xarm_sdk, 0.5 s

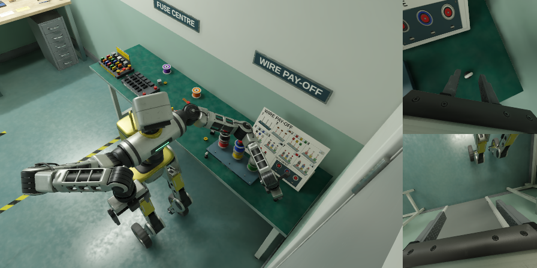R 296 -274 437, 0 0 -100, 0 100 0, 110. L 568 382 79, 25 40 -88, 84 -54 0, 40. Base. Camera 712 -396 1315, -44 47 -77, 70 72 4
right.set_servo_cartesian([296.5, -273.7, 436.7, -180.0, 0.1, 179.9])
right.set_gripper_position(850)
left.set_servo_cartesian([568.2, 381.9, 78.7, -179.8, -28.0, 57.4])
left.set_gripper_position(307)
base.move(0.0, 0.0, 0.0)

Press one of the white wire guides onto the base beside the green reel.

left.set_servo_cartesian([570.2, 384.2, 48.4, -180.4, -27.9, 58.6])
